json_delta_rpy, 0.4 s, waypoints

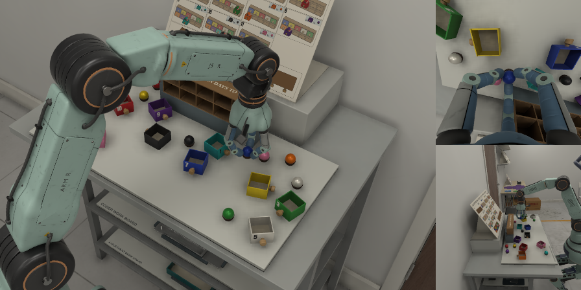R 476 -126 883, 2 -1 -100, 11 99 -1, 21, tips 0 -17 147, 16 10 147, -16 10 147. Base. Camera -250 -589 1732, 57 43 -70, 63 -78 3

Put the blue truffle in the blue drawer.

{"arm": {"position": {"x": -59.6, "y": 87.9, "z": -8.0}, "rotation": {"roll": 0.4, "pitch": 0.3, "yaw": -1.0}, "grip": 0.04, "thumb": {"thumb_x": 0.0, "thumb_y": 8.9, "thumb_z": -3.7}, "index": {"index_x": -11.2, "index_y": -6.8, "index_z": -5.7}, "middle": {"middle_x": 11.2, "middle_y": -6.6, "middle_z": -5.6}}, "base": {"forward": -0.2, "left": 0.0, "turn_left": 0.0}}
